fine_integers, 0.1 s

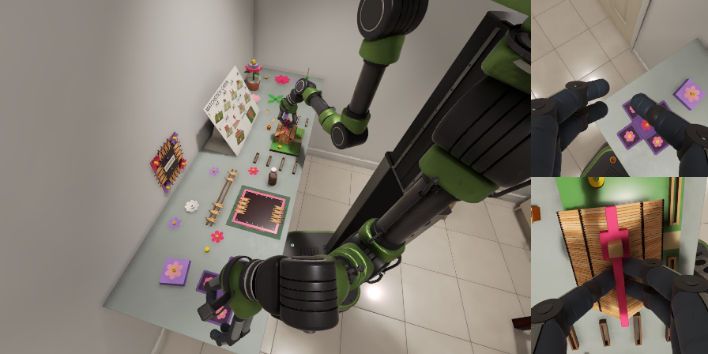R 240 -531 113, -6 1 -100, -96 29 6, 4, tips 0 -11 145, 12 10 147, -12 10 146. L 482 399 421, 43 30 -85, 57 -82 0, 20, tips 0 19 145, 12 -18 147, -12 -18 147. Base. Camera 418 459 935, -5 -61 -79, -100 2 5
23955,-53100,11290,18466,-24893,-592,359,0,-1075,14518,1151,979,14683,-1152,1007,14643,48166,39853,42078,-27420,-8576,-7766,1961,0,1913,14549,1151,-1758,14684,-1152,-1758,14684,0,0,0

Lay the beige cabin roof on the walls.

23954,-53094,10848,18472,-24905,-577,0,0,-248,14199,1152,181,14381,-1152,262,14355,48202,39853,42064,-27426,-8579,-7761,1968,0,1939,14556,1152,-1794,14716,-1152,-1795,14716,-5,-13,0
